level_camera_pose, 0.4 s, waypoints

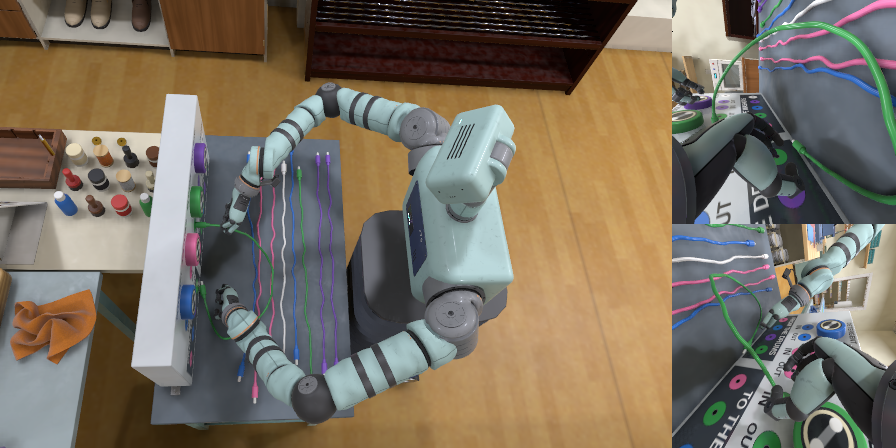R -146 1196 561, -57 82 3, -5 0 -100, 14, tips 14 20 90, 14 58 92, 6 36 62. L -160 1323 372, -62 78 2, -4 0 -100, 16, tips 14 -19 90, 14 -60 91, 5 -36 62. Base. Camera 1382, 11 90 43, 99 -12 0
R463799390443582503495500400014t500500500i500500500m500500500 L460831343438578502496500400016t500500500i500500500m500500500 B500500500

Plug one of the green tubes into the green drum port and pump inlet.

R477794407446582517470500405014t500499500i500501500m500501499 L463832334437578502496500400017i500499500
